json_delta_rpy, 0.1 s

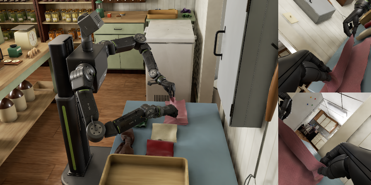R 572 -146 819, 48 31 -82, 69 45 57, 0, tips 13 35 105, 21 45 106, 5 41 105, -9 36 47, -18 35 42. L 552 88 819, 41 -40 -82, -59 57 -57, 0, tips 13 -36 106, 22 -42 106, 4 -41 107, -8 -36 47, -18 -35 43. Base. Camera 561 -1469 1675, -13 87 -47, 99 13 -3

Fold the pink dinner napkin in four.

{"right": {"position": {"x": -3.5, "y": -0.8, "z": -2.8}, "rotation": {"roll": 0.1, "pitch": -0.3, "yaw": -0.6}}, "left": {"position": {"x": -4.2, "y": -0.3, "z": -3.0}, "rotation": {"roll": -0.1, "pitch": -0.2, "yaw": 0.6}}}
